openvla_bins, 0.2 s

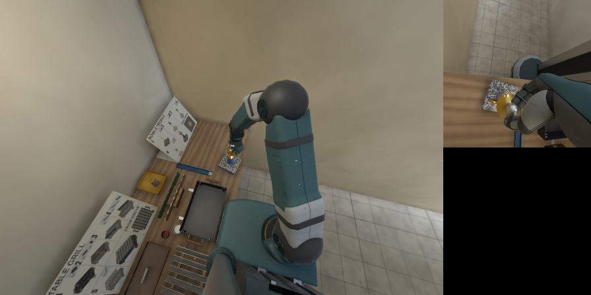R 64 -10 885, -37 2 93, 49 85 18, 25, tips 15 27 124, 21 67 125, 4 66 125. Camera 1026, 0 -52 -85

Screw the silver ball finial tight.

128 128 128 128 127 126 61 126 118 130 128 134 129 128 132 129
